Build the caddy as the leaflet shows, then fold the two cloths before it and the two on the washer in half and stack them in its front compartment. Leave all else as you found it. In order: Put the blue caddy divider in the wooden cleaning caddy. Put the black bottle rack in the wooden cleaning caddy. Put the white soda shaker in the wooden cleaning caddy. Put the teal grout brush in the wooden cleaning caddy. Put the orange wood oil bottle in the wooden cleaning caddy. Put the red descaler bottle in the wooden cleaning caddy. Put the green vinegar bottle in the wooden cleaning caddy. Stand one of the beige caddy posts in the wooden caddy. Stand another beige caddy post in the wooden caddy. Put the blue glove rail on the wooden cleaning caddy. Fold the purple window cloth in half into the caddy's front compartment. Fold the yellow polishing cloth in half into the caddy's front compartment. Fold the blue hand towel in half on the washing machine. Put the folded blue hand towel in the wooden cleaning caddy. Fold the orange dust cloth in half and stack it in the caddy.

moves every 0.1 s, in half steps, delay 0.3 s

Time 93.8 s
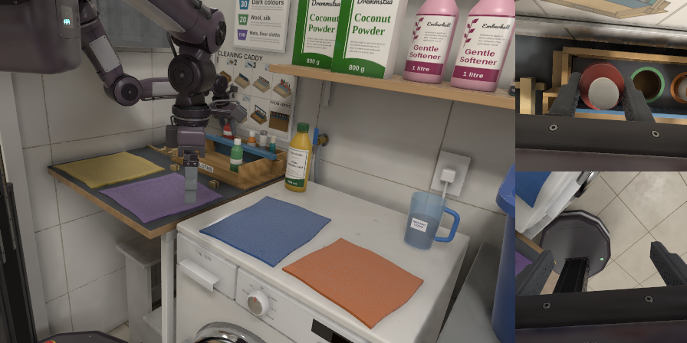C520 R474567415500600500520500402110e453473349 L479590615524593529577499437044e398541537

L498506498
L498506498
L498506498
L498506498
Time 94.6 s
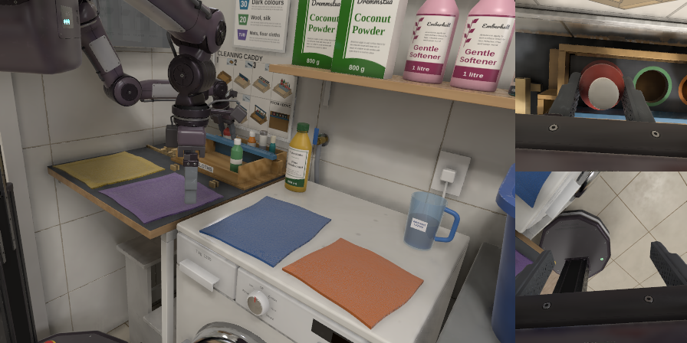C520 R474567415500600500520500402110e453473349 L479594614524593529577499437044e398541537

hold
L498498500500500500500
hold
hold
hold
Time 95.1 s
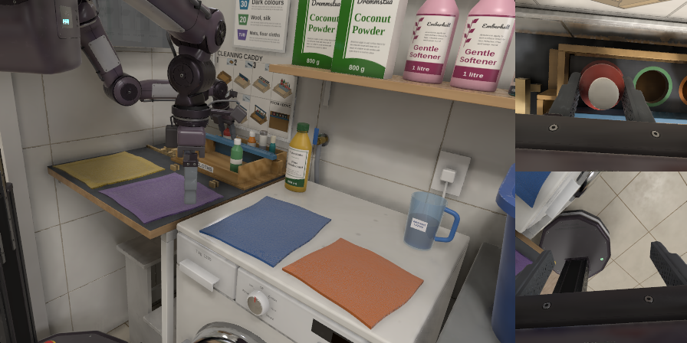C520 R474567415500600500520500402110e453473349 L479594614524593529577500437044e398541537

hold
L498500498500500500510
hold
hold
hold
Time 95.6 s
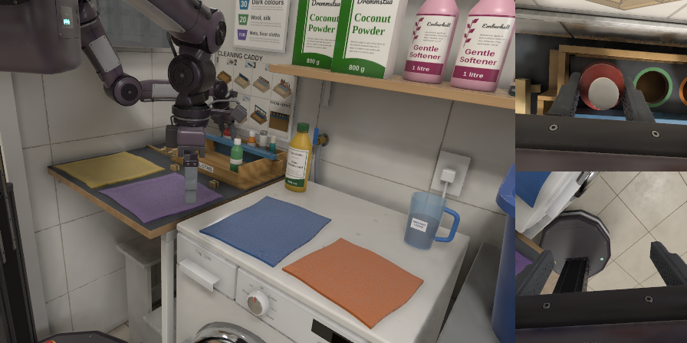C520 R474567415500600500520500402110e453473349 L479594615524593529577500437044e398541537

hold
hold
hold
hold
L495488493
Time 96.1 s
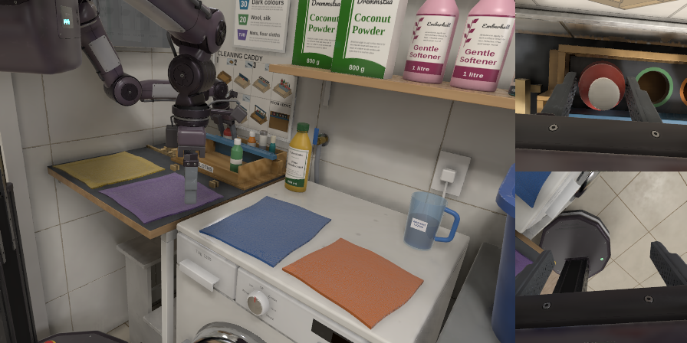C520 R474567415500600500520500402110e453473349 L479595615524593529577500437054e398541538

L491476489
L488460485
L483446480
L479432475
L476424471
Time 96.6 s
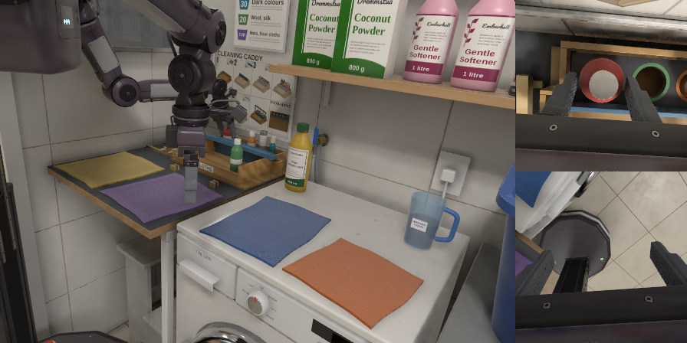C520 R474567415500600500520500402110e453473349 L477590613524593529577500437054e396542536

L477428463
L483436450
L497460434
L512486422
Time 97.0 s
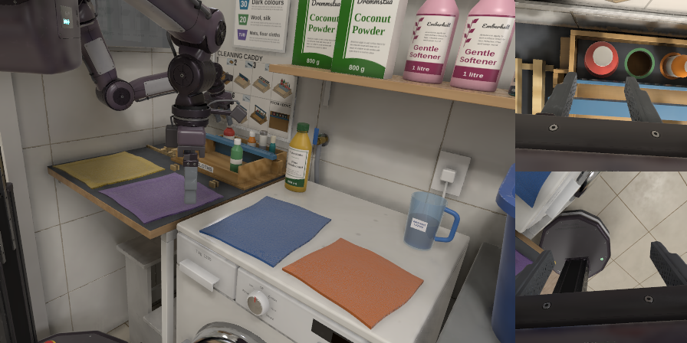C520 R474567415500600500520500402110e453473349 L473576608524593529577500437054e394544533

L519498415
L521500415
L521500415
L519502415
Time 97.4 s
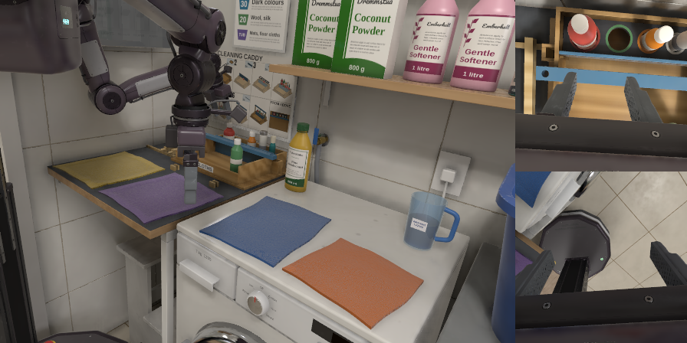C520 R474567415500600500520500402110e453473349 L474569592524593529577500437054e389546528

L519502415
L519500417498500500497
L519500417
L521500417
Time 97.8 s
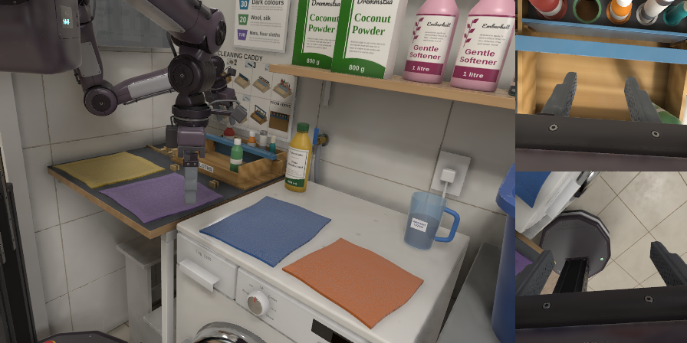C520 R474567415500600500520500402110e453473349 L479570570524593529577500437054e384547528

L519500415
L519502417
L519516427
L516536439
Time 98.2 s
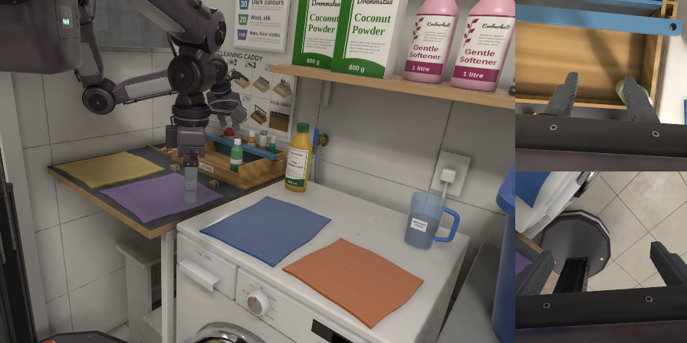C520 R474567415500600500520500402110e453473349 L483570554523593529578500437051e384547531

L514554470
L510564499
L506558511
L506546513
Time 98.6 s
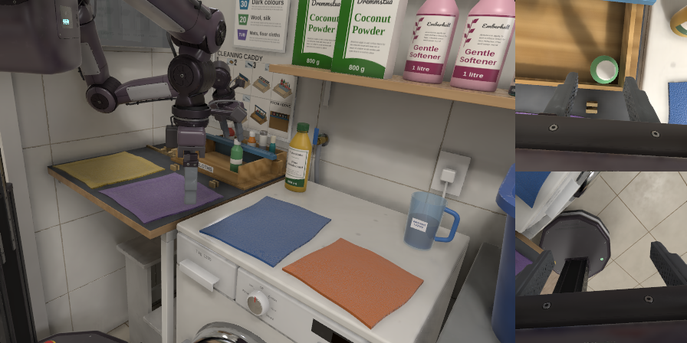C520 R474567415500600500520500402110e453473349 L488576539524593529578500437051e387546533

L506532511
L503520508
L501510504
hold
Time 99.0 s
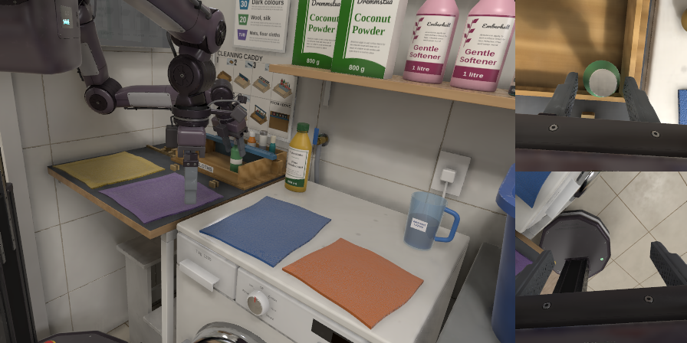C520 R474567415500600500520500402110e453473349 L490588541523593529578500437051e387546531

hold
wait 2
L498500502
L499500504
hold
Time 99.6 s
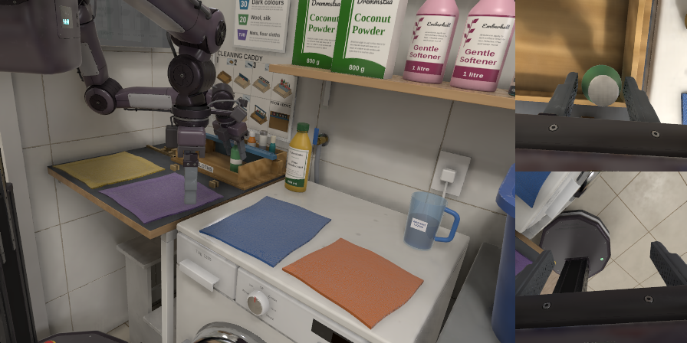C520 R474567415500600500520500402110e453473349 L490590542524593528577500437051e387546530

hold
hold
L498498500500500500497
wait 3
L498500500500500500497
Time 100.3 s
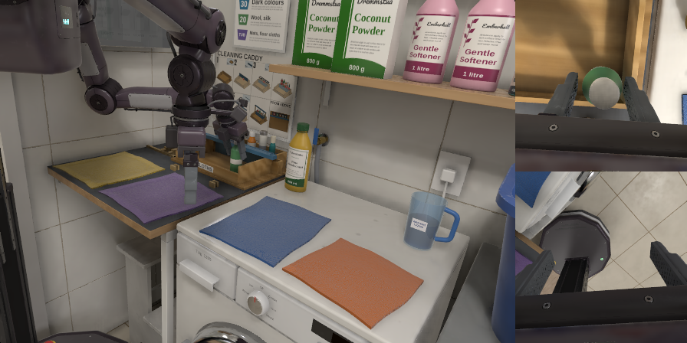C520 R474567415500600500520500402110e453473349 L491590542524593529578500437051e387546530

hold
L498498500500500500497
hold
L496498501500500500497
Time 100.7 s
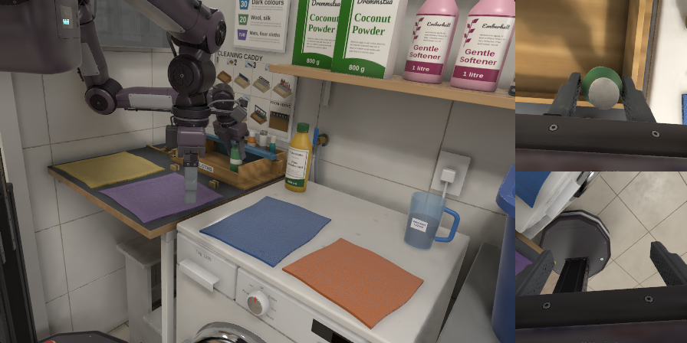C520 R474567415500600500520500402110e453473349 L491590542523593529577500437046e387546530

hold
L498500500500500500497
hold
L498500500500500500497
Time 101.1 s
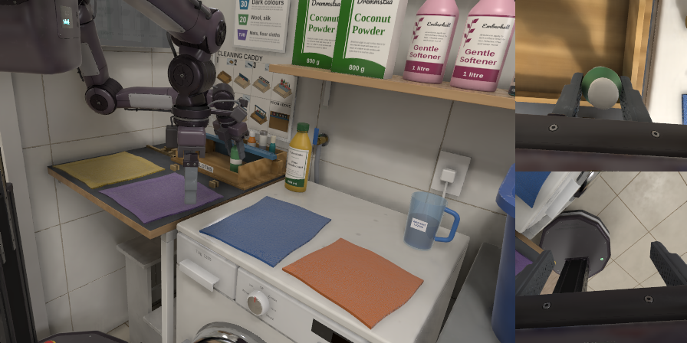C520 R474567415500600500520500402110e453473349 L491590542523593529578500437039e387546530

hold
L498500500500500500497
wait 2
L498488500
L496476501
L498460502500500498497
L498448500
L496436501
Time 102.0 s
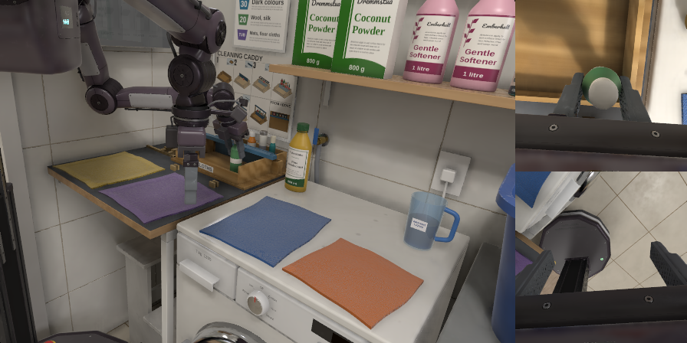C520 R474567415500600500520500402110e453473349 L491589542523593529577500437039e387546530

L496428503
L496430515
L494438529
L488462548
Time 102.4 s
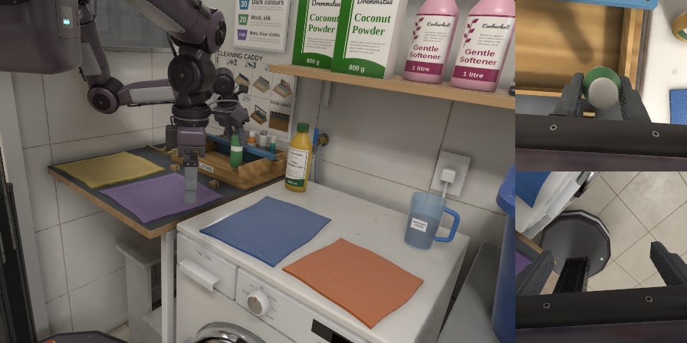C520 R474567415500600500520500402110e453473349 L490575542524593529577500437039e389545532

L484482565
L483494571
L483498571
L483500571
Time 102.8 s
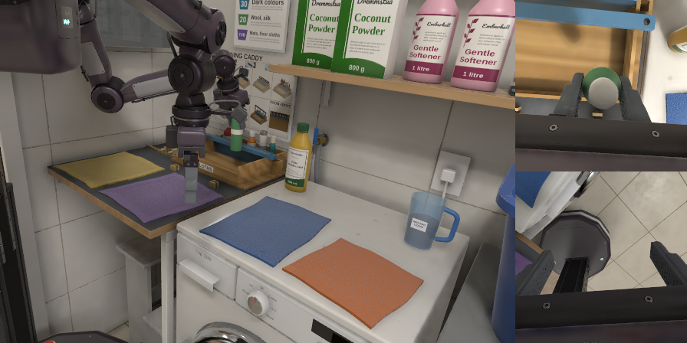C520 R474567415500600500520500402110e453473349 L489566550524593528577500437039e390545532

L483498571
L483498571
L483496571
L485496571
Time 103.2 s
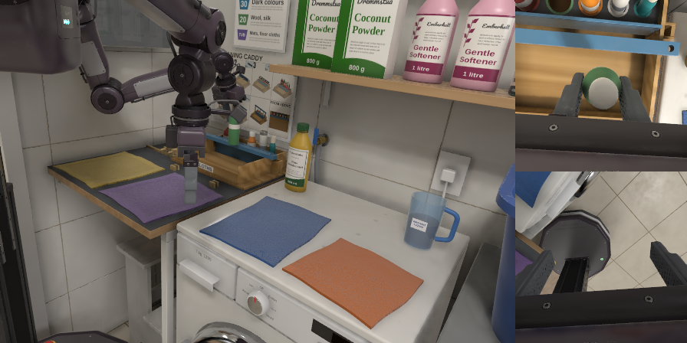C520 R474567415500600500520500402110e453473349 L486566566524593528577500437039e390546530

L489496570
L497498571
L507498570
L521496566
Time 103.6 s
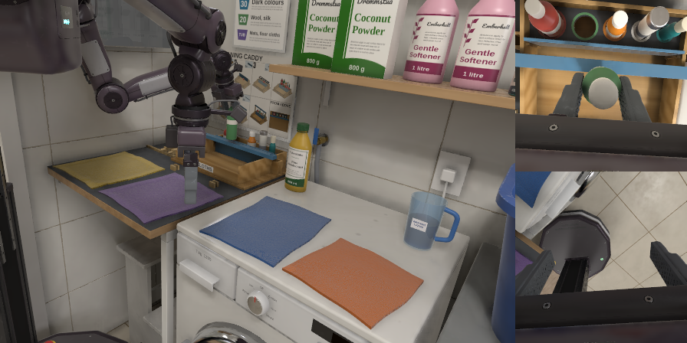C520 R474567415500600500520500402110e453473349 L483566583524593528577499437039e392545530

L530498559
L529508549
L523522533
L510530517
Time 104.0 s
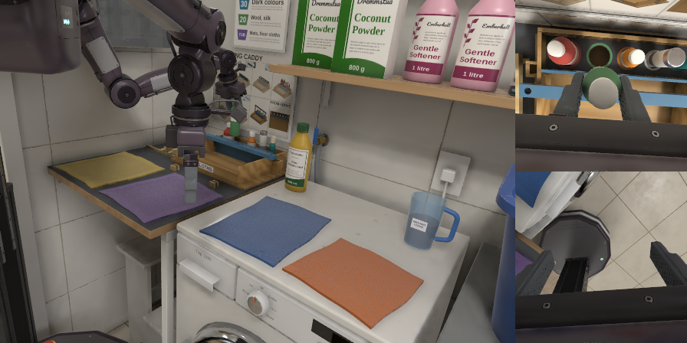C520 R474567415500600500520500402110e453473349 L486566598524593528577499437039e399542534

L502532502502500500500
L497526496
L497518496
hold
